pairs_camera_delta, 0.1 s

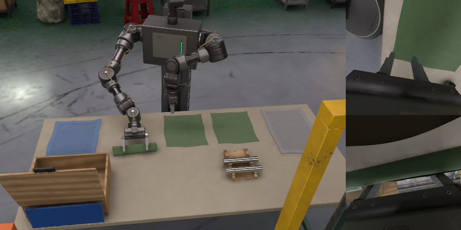R -193 180 1721, 10 85 -51, 99 -6 10, 108. L -5 -36 1921, -1 78 63, 11 62 -77, 42. Base. Camera 1259, 1 -78 -63

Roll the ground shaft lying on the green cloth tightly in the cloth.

R: position x=+0 y=+10 z=-6 rotation rx=+0.5 ry=+0.6 rz=-0.2 grip=+1 | L: position x=+0 y=+1 z=+0 rotation rx=+0.1 ry=+0.0 rz=+0.0 | base forward=+0 left=+0 turn_left=+0.0
